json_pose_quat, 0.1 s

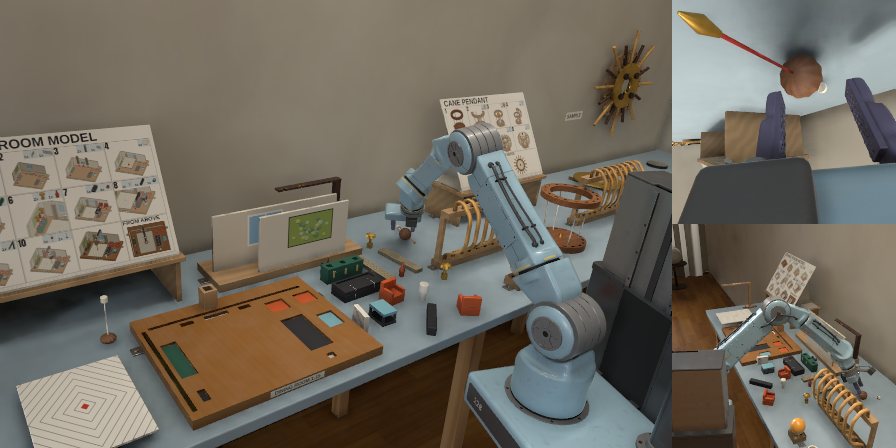R 93 -650 29, -25 -45 -86, 90 -43 -4, 46. Base. Camera 794 753 702, -29 -87 -40, -96 29 7
{"arm": {"position": [0.093, -0.650, 0.029], "rotation": [0.127, 0.813, 0.518, -0.235], "gripper": 0.046}, "base": [0.000, 0.000, 0.000]}

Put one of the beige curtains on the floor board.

{"arm": {"position": [0.107, -0.641, 0.042], "rotation": [0.126, 0.813, 0.517, -0.235], "gripper": 0.024}}
